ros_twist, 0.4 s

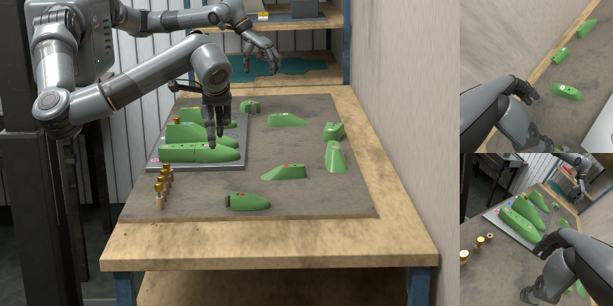R 460 -340 152, 0 2 -100, 1 100 2, 64, tips 16 6 124, 27 86 125, 6 87 125, -13 40 67. L 561 319 171, 0 0 -100, -94 35 0, 74, tips 17 -1 123, 28 -92 125, 6 -92 125, -13 -40 66. Base. Camera 610 -1866 634, -7 94 -32, 100 6 -4

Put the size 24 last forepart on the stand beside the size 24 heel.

right_twist: {linear: {x: 0.144, y: -0.192, z: -0.140}, angular: {x: 0.00, y: 0.00, z: 0.00}}
right_gripper: {position: 0.063}
right_thumb: {thumb_x: 0.000, thumb_y: 0.000, thumb_z: 0.000}
right_index: {index_x: 0.000, index_y: 0.000, index_z: 0.000}
right_middle: {middle_x: 0.000, middle_y: 0.000, middle_z: 0.000}
right_ring: {ring_x: 0.000, ring_y: 0.000, ring_z: 0.000}
left_twist: {linear: {x: 0.000, y: 0.000, z: 0.000}, angular: {x: 0.00, y: 0.00, z: 0.00}}
left_gripper: {position: 0.075}
left_thumb: {thumb_x: 0.000, thumb_y: 0.000, thumb_z: 0.000}
left_index: {index_x: 0.000, index_y: 0.000, index_z: 0.000}
left_middle: {middle_x: 0.000, middle_y: 0.000, middle_z: 0.000}
left_ring: {ring_x: 0.000, ring_y: 0.000, ring_z: 0.000}
cmd_vel: {linear: {x: 0.000, y: 0.000}, angular: {z: 0.000}}
